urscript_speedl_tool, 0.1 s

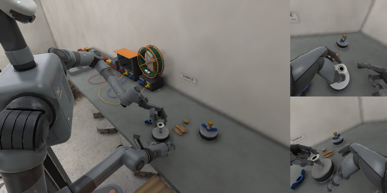R 36 684 563, 5 55 83, 100 0 -7, 96, tips 17 -13 121, 29 106 123, 6 107 124, -13 40 66. L 43 649 666, 19 71 -68, -91 -13 -39, 21, tips 17 -20 124, 26 -71 125, 6 -44 69, -13 -41 61. Base. Camera 1595, -3 57 82, 100 6 0

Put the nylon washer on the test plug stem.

speedl(in_tool([0.000, 0.000, 0.000, 0.00, 0.00, 0.00]), a=5) # right
rq_move(0) # right
set_thumb([0.000, 0.000, 0.000]) # right
set_index([0.000, 0.000, 0.000]) # right
set_middle([0.000, 0.000, 0.000]) # right
set_ring([0.000, 0.000, 0.000]) # right
speedl(in_tool([-0.008, -0.003, 0.009, 0.00, 0.00, 0.00]), a=5) # left
rq_move(240) # left
set_thumb([0.000, 0.000, 0.000]) # left
set_index([0.000, 0.000, 0.000]) # left
set_middle([0.000, 0.000, 0.000]) # left
set_ring([0.000, 0.000, 0.000]) # left
set_base([0.000, 0.000, 0.00])
